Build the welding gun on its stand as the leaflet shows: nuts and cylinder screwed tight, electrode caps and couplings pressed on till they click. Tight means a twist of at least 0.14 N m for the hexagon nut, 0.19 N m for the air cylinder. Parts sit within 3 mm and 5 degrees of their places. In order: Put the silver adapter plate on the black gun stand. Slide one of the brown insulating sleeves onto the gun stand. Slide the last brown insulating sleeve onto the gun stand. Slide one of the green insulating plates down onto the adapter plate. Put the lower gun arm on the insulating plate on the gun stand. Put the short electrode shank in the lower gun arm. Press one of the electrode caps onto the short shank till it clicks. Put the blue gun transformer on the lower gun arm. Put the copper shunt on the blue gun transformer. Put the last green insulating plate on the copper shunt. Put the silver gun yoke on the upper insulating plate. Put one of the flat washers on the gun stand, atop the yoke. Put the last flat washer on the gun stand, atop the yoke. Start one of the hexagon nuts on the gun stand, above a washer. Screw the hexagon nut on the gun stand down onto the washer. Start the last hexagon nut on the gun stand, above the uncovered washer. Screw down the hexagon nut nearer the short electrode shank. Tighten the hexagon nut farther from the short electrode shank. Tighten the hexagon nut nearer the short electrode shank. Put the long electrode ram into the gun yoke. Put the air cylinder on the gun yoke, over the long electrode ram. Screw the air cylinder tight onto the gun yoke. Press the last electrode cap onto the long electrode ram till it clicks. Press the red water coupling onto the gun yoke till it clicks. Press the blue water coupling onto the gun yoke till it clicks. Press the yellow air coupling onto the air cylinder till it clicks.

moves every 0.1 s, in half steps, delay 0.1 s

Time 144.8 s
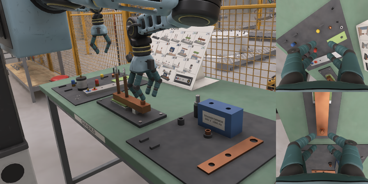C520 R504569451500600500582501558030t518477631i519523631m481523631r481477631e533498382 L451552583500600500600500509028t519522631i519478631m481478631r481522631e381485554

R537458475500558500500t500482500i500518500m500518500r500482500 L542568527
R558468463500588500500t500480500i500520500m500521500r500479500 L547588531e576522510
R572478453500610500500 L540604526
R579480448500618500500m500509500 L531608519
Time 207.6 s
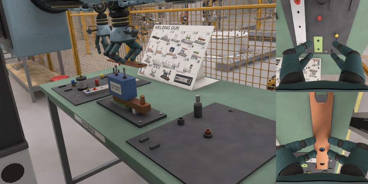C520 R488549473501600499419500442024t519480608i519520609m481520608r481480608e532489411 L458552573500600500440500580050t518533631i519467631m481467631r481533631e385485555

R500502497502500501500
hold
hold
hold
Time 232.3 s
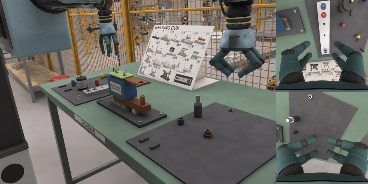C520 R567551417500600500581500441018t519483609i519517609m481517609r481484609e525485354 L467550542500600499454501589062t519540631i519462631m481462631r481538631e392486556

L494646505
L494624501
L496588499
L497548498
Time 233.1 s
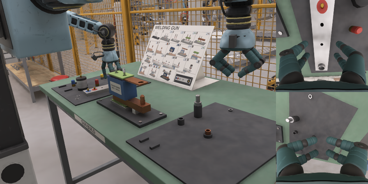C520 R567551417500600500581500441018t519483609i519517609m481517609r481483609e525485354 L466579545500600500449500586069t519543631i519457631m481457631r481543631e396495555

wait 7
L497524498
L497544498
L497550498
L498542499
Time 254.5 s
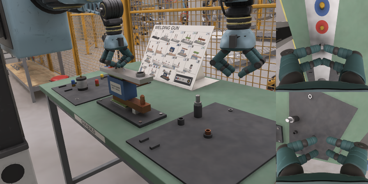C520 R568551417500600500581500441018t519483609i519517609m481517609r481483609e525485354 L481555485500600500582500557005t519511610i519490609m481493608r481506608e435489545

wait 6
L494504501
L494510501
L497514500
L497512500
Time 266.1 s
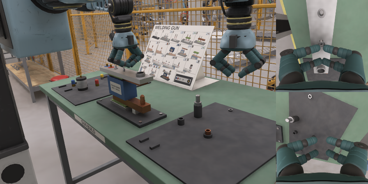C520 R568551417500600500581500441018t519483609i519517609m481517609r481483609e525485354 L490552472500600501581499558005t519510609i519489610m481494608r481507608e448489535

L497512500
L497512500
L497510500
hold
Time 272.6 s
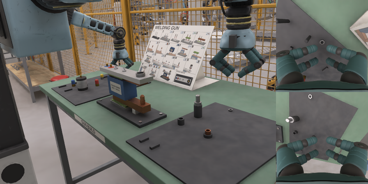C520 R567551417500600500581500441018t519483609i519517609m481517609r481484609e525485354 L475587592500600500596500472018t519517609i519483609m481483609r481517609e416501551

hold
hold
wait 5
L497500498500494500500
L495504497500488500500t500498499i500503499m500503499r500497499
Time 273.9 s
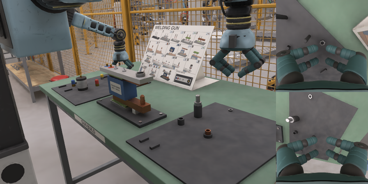C520 R567551417500600500581500441018t519483609i519517609m481517609r481484609e525485354 L475590591500600500597500478015t519515609i519484609m481485609r481516609e417502551

L498524496
L497516498500500500500
hold
hold
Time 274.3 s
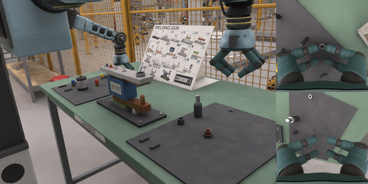C520 R567551417500600500581500441018t519483609i519517609m481517609r481484609e525485354 L475594591500600500597500478014t519515609i519485609m481485609r481515609e420505549

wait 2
Lt500495500i500505500m500505499r500495500
hold
Lt500495500m500505499
Lt500501500i500499500m500505500r500495500
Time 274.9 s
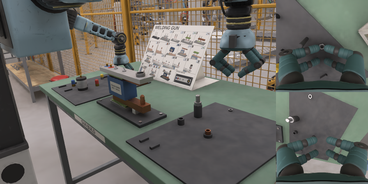C520 R567551417500600500581500441018t519483609i519517609m481517609r481484609e525485354 L475594591500600500597500478007t519511609i519488609m481488609r481512609e420505549

Lt500501500i500499500m500504500r500495500
Lm500504500r500495500
Lr500497500
Lt500498499i500503499m500501499r500499499
Lt500497498i500505497m500502497r500498497
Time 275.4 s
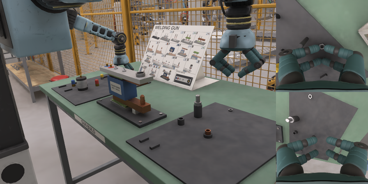C520 R567551417500600500581500441018t519483609i519517609m481517609r481483609e525485354 L475594591500600500597500478008t519512609i519487609m481493609r481507609e420505549

hold
Li500504498m500503498
Lt500498499
L498498499r500498499
L498492499
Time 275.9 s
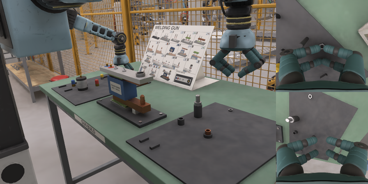C520 R567551417500600500581500441018t519483609i519517609m481517609r481483609e525485354 L475594591500600500597500478005t519510608i519490608m481494608r481506608e420505549

L498486499
L498480499
L497474493500498500500
L498454474500488500500
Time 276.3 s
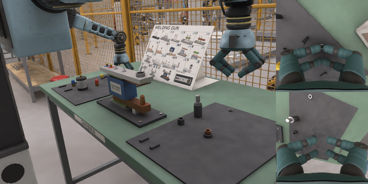C520 R567551417500600500581500441018t519483609i519517609m481517609r481484609e525485354 L475592591500600500597500478004t519510608i519490608m481494608r481506608e419504550

L501436447500476500500
L504428407500456500500
L507430373498440499500e446452521
L507434348498430499500e458460514
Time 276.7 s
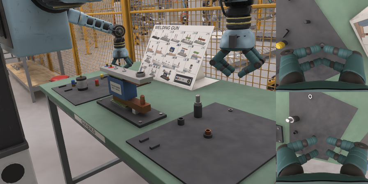C520 R567551417500600500581500441018t519483609i519517609m481517609r481484609e525485354 L476582581500600501600500494003t519510608i519490608m481494608r481506608e411498553

L508438339497426500500e474466509
L511438336497424500500
L509440338497424500500
L509438338497422500500
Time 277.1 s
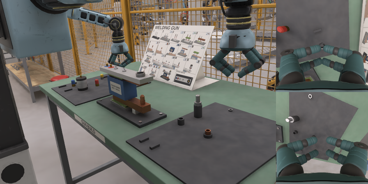C520 R567551417500600500581500441018t519483609i519517609m481517609r481483609e525485354 L477573558501600501595499531003t519510608i519490608m481494608r481506608e405491555

L509440338497422500500
L509438338497424500500
L509438338497424500500
L509440338497424500500e578484484
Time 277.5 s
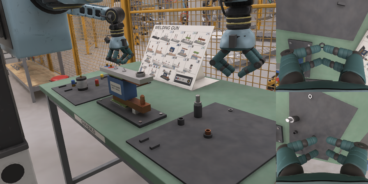C520 R567551417500600500581500441018t519483609i519517609m481517609r481483609e525485354 L480561528501600502568498573003t519510608i519490608m481494608r481506608e409489555

L509440338497424500500
L510440340497424500500
L508446347497428500500
L504476383497446500500
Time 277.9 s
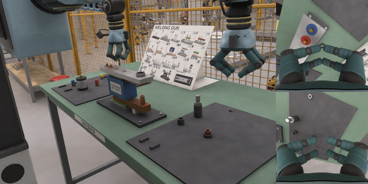C520 R568551417500600500581500441018t519483609i519517609m481517609r481484609e525485354 L482551501501600502530498595003t519510608i519490608m481494608r481506608e423487552

L501506425497466500500
L498518464497482500500
hold
hold
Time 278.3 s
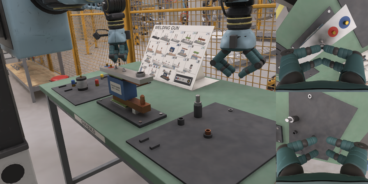C520 R568551417500600500581500441018t519483609i519517609m481517609r481484609e525485354 L483551488500600501510499599003t519510608i519490608m481494608r481506608e434487546

hold
L498500499
hold
hold
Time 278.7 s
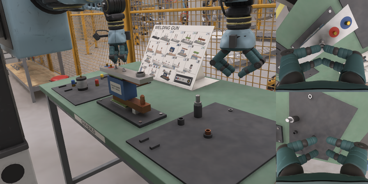C520 R568551417500600500581500441018t519483609i519517609m481517609r481484609e525485354 L483551488500600501510499600003t519510608i519490608m481494608r481506608e434488546

hold
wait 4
L494500501498500499500
L493502503
L493506503
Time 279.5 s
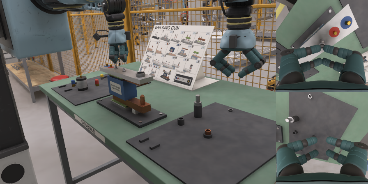C520 R568551417500600500581500441018t519483609i519517609m481517609r481483609e525485354 L483551488500600500510500600003t519510608i519490608m481494608r481506608e434488546

L496510502
L497512500
L498512499
L498510499
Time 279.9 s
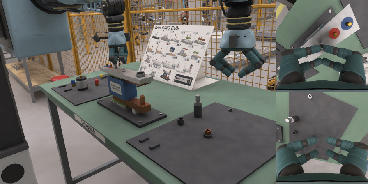C520 R568551417500600500581500441018t519483609i519517609m481517609r481484609e525485354 L482553488500600500510500600003t519510608i519490608m481494608r481506608e433489547

L497508500
L497504500500500500500
hold
hold
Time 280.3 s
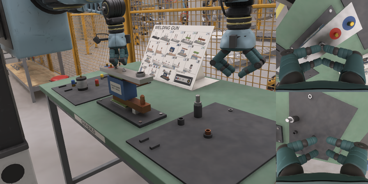C520 R568551417500600500581500441018t519483609i519517609m481517609r481484609e525485354 L483554488500600500510500600003t519510608i519490608m481494608r481506608e433489546

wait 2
L496498502
L495498504
hold
Lt500498499
hold
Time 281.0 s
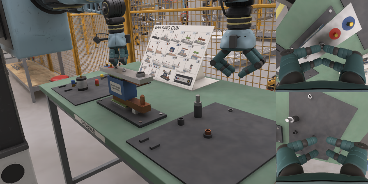C520 R568551417500600500581500441018t519483609i519517609m481517609r481483609e525485354 L482554488500600500510500600003t519510608i519490608m481494608r481506608e433489547

hold
L497504500t500495497i500508494m500507495r500493495
L497506498500508500500t500491494i500514489m500512490r500487490
L496506492500550500500t500489490i500517484m500516485r500484485
L492504484500598500500t500489491m500515486
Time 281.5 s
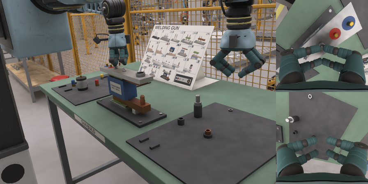C520 R568551417500600500581500441018t519483609i519517609m481517609r481483609e525485354 L482554488500600500513500599003t519509608i519490608m481495607r481505607e433490546

L487504481500634500500t500488491i500518484m500515486r500485486
L482504480500648500500e512484494
L479504485500654500500
L476504488500654500500
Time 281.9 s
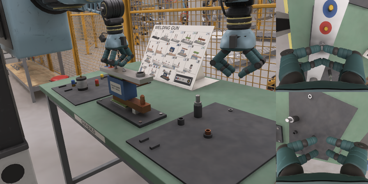C520 R568551417500600500581500441018t519483609i519517609m481517609r481483609e525485354 L481555485499600500576500565003t519509608i519490608m481495607r481505607e435488545

L473504493500654500500
L472504498498654499500
L472504505499654502500
L474504509499654502500
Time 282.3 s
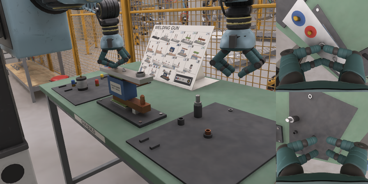C520 R567551417500600500581500441018t519483609i519517609m481517609r481483609e525485354 L478555484500600501600500492003t519509608i519490608m481495607r481505607e435486546

L478504514499654502500e482486512
L482504519499654502500e479484512
L485504521499656502500e480484511
L489504522499646502500t500491493i500514488m500512490r500488490
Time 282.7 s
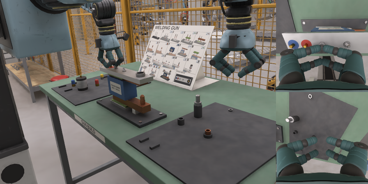C520 R567551417500600500581500441018t519483609i519517609m481517609r481483609e525485354 L474555487500600501546500411003t519509608i519490608m481495607r481505607e432484548

L494504515499606502500t500497498i500505497m500504497r500496497
L496504509t500501500i500499500m500499500r500501500
Lt500503500i500497500m500497500r500503500
Lt500505500i500495500m500496499r500504499
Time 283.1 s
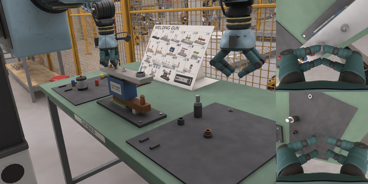C520 R568551417500600500581500441018t519483609i519517609m481517609r481483609e525485354 L473555489500600500492500400004t519510608i519490608m481494608r481506608e429482549

L497502500500502500500m500497499
Lt500501500
Lt500500501i500500501m500496501r500504501
L497498498500492500500r500504502
L499498492500450500500m500496502
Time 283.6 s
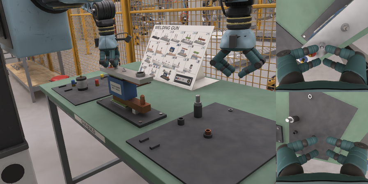C520 R568551417500600500581500441018t519483609i519517609m481517609r481483609e525485354 L473555489500600500490500400012t519513608i519485608m481490607r481510607e429482549

L499500484500402500500
L502500480500368500500
L507500480501354498500r500501500e519512491
L513500482501348498500e522506489
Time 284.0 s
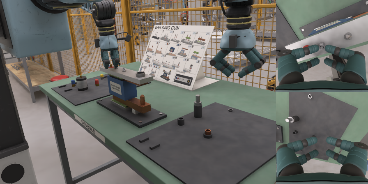C520 R568551417500600500581500441018t519483609i519517609m481517609r481483609e525485354 L473555487500600500534500406011t519513609i519486609m481486609r481513609e431484548

L516500484501346498500
L520498489500346500500
L521498495498348499500t500501500
L520500499498348499500
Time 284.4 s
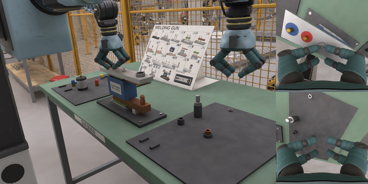C520 R568551417500600500581500441018t519483609i519517609m481517609r481483609e525486354 L476555484500600501595500468011t519513609i519486609m481486609r481514609e434485546

L519500504501348498500
L519500511500346500500
L516500516500346500500
L512500521501346498500
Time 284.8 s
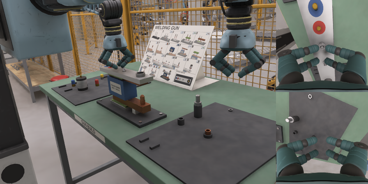C520 R568551417500600500581500441018t519483609i519517609m481517609r481484609e525486354 L480555485500600500584500554012t519514609i519486609m481486609r481514609e435488545

L507500522501356498500t500495500i500505500m500505500r500495500e488508506
L504500515501398498500e491502506
L500498507498446499500i500505500
Lt500501500i500499500m500505500r500495500
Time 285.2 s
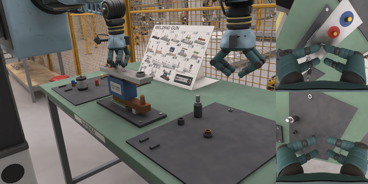C520 R568551417500600500581500441018t519483609i519517609m481517609r481484609e525485354 L482555488500600501525499597009t519512609i519488609m481488609r481512609e434490546

Li500498500m500505500r500495500
L497502500500500500500m500505500
L497502500500508500500t500497498i500505497m500503497r500498497
L495500494500550500500m500502497r500498497
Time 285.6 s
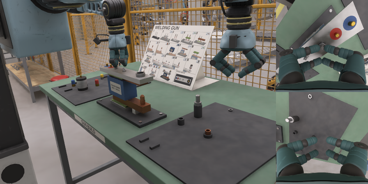C520 R568551417500600500581500441018t519483609i519517609m481517609r481483609e525485354 L483555488500600500510500600008t519512609i519488609m481493609r481507609e434490546

L490500486500598500500
L487500481500634500500t500498500i500504499
L481500482500648500500m500502498
L479500485500652500500t500497499i500505498m500503498r500497498e507482497
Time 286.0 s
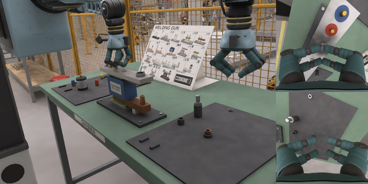C520 R568551417500600500581500441018t519483609i519517609m481517609r481484609e525485354 L482555486500600500552500586004t519510608i519490608m481494608r481507608e435489546

L475502490500654500500i500506497m500504497r500496497
L473502496500654500500t500496498i500506496
L473502500500652500500
L474502506500652500500t500495497i500508495m500505496r500495496
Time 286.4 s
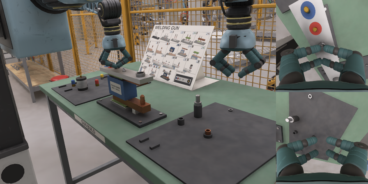C520 R567551417500600500581500441018t519483609i519517609m481517609r481484609e525485354 L478555484500600501599500513004t519510608i519490609m481494607r481506607e435486545

L476502510499652502500
L480502515499654502500t500494496i500509494m500506495r500494495
L482502519499654502500e482486512
L487502522500654500500i500510493m500507495r500493495e481480509
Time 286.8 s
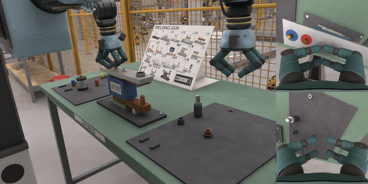C520 R567551417500600500581500441018t519483609i519517609m481517609r481484609e525485354 L475555485500600501572501431004t519510608i519490609m481494607r481506607e433485547

L491502523500644500500
L496502517500604500500t500493495i500511492m500508494r500492494
hold
Li500512491m500509493r500491493
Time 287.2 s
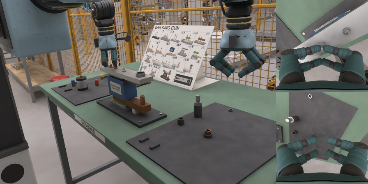C520 R567551417500600500581500441018t519483609i519517609m481517609r481483609e525485354 L473555489500600500499500400003t519510608i519490608m481495607r481506606e429482549

L497502500
Lt500492494i500513490m500510492r500490492
hold
Lt500495497i500507495m500505496r500495496
Lt500501500i500500501m500499500r500501500
Lt500502500i500498500m500498500r500502500
Lt500504500i500496500m500496500r500504500
hold
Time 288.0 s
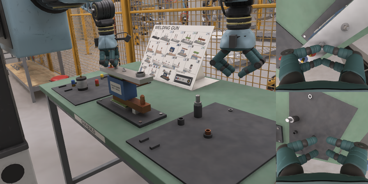C520 R568551417500600500581500441018t519483609i519517609m481517609r481483609e525485354 L473555489500600500490500400004t519510608i519490608m481493607r481507607e429482549

hold
Lt500501500i500498501
Lt500499500i500499500
L498498496500474500500t500500501m500497501r500503501
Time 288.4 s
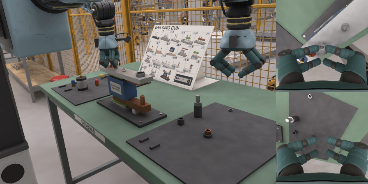C520 R568551417500600500581500441018t519483609i519517609m481517609r481484609e525485354 L473555489500600500490500400011t519514608i519486609m481490607r481510607e429482549

L498498489500426500500m500496502r500504502
L501500481500382500500
L505500479500358500500
L509500480498350499500i500500501e522510486
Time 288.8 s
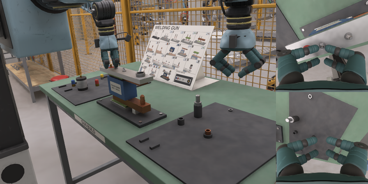C520 R568551417500600500581500441018t519483609i519517609m481517609r481484609e525485354 L473555487500600501534501406011t519514609i519486608m481487608r481513608e430483548

L514500483501348498500e520512489
L518500488501348498500e520510489
Re502500504 L520500492500348500500
L521500498498346499500
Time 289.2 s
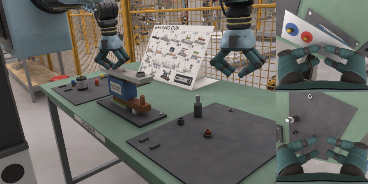C520 R568551417500600500581500441018t519483609i519517609m481517609r481483609e525485354 L476556484500600501594500467012t519514609i519486609m481487609r481513609e434485546

L520498502498346499500
L519500508501348498500
L518498513501348498500
L513500516500348500500
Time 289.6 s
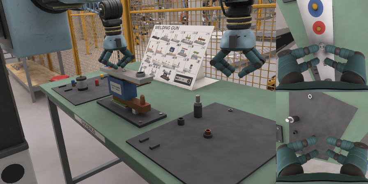C520 R568551417500600500581500441018t519483609i519517609m481517609r481484609e525485354 L480555485500600500590500544012t519514609i519486609m481487609r481513609e435487545

L509500521500346500500
L505500518500374500500t500495500i500505500m500505500r500496501
L501500513501422498500
Lt500495500i500505500r500495500
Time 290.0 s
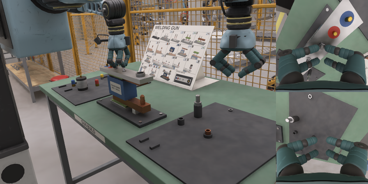C520 R568551417500600500581500441018t519483609i519517609m481517609r481484609e525485354 L482555488499600500519500598008t519512609i519488609m481488609r481512609e434489546

Lt500501500i500500499m500505500r500495500
L498500499500498500500m500505500r500495500
Lt500499500i500502499m500500499r500500499
L496500495500526500500t500495498i500506497m500502497r500497497
